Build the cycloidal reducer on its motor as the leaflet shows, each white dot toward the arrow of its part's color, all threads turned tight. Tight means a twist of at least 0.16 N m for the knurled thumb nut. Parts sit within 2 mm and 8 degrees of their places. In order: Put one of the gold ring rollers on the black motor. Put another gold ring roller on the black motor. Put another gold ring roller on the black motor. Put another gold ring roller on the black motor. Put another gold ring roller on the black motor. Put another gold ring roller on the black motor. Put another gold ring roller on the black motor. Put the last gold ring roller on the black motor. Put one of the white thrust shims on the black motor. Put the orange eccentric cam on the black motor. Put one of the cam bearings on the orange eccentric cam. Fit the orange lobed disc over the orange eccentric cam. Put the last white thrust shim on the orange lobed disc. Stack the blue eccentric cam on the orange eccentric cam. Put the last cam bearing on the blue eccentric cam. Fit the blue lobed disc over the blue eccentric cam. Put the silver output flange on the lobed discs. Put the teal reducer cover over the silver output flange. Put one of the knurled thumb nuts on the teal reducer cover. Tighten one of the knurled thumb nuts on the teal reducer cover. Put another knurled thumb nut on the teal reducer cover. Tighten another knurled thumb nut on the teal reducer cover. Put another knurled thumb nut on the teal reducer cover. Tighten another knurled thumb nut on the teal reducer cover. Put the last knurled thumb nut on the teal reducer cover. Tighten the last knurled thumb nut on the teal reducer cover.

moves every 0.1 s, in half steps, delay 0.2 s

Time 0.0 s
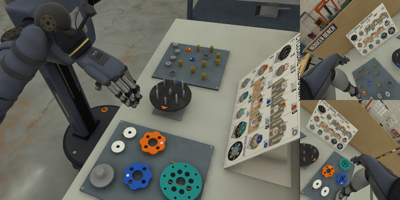C547 R469606358500600500592500461096t515488623i521606624m504606625r487607622l472604602e384604346 L528595469500600500408500539096t515512623i521394624m504394625r487393622l472396602e496583550

hold
B505500494
B516500479
R502502496 L502502496 B529499462
R506506491 B536499454
B532499459
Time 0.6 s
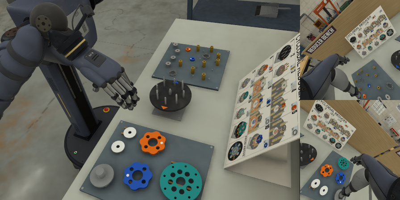C547 R466605352500600499590500456096t515488623i521606624m504606625r487607622l472604602e382604343 L532595459500600499410501544096t515512623i521394624m504394625r487393622l472396602e506583541

L500500497 B520499474
hold
R488490516 L486490518
R491490514
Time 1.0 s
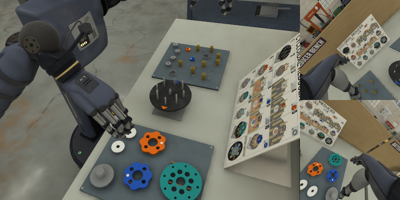C547 R465607338499600501586501448096t515488623i521606624m504606625r487607622l472604602e378604339 L540596439499600501414499552096t515512623i521394624m504394625r487393622l472396602e518583526

hold
hold
hold
hold
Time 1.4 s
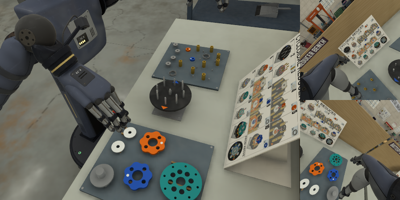C547 R464606340500600500586500449096t515488623i521606624m504606625r487607622l472604602e379604340 L539595442500600500414500551096t515512623i521394624m504394625r487393622l472396602e518583527

hold
hold
hold
hold
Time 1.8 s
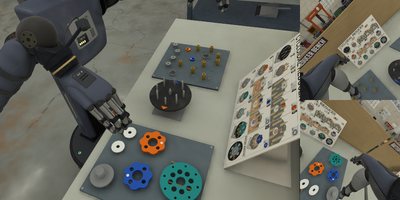C547 R464606341500600500586500449096t515488623i521606624m504606625r487607622l472604602e379604339 L538595442500600500414500551096t515512623i521394624m504394625r487393622l472396602e518583527

Li501500500r500508501l500501501
Li502500500m501500500r500538496l502520507
Li502500500m502500500r502562471l505552498
Lr502552451l507562471
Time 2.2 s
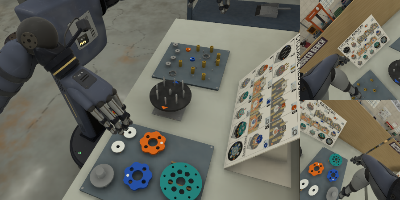C547 R464606340500600500586500449096t515488623i521606624m504606625r487607622l472604602e379604339 L538595442500600500414500551096t515512623i522395624m504394625r487408623l472401605e518583527

Lr503525452l505540452
hold
Ll500499483
Ll501500498
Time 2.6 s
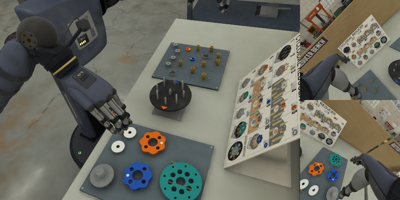C547 R464606340500600500586500449096t515488623i521606624m504606625r487607622l472604602e379604339 L538595442500600500414500551096t515512623i523394624m506394625r490460568l478462563e518583527

Rm500499500 Ll501500498
Ri498500500m500485500r500492501l500499501 Lr500499499
Ri496500500m500453485r500462496l502480507
Ri495500500m501445465r502438471l505448498 Ll500499499
Rm502460454r502448450l507438471
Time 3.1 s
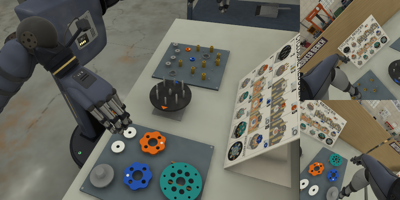C547 R464606340500600500586500449092t515488623i519606624m504584623r487592623l472599605e379604339 L538595442500600500414500551096t515512623i523394624m506394625r490460566l479462560e518583527

Ri498500500m502484465r503476452l505460452
Rr501496474
Rl500501483
Rr500500498l501500498
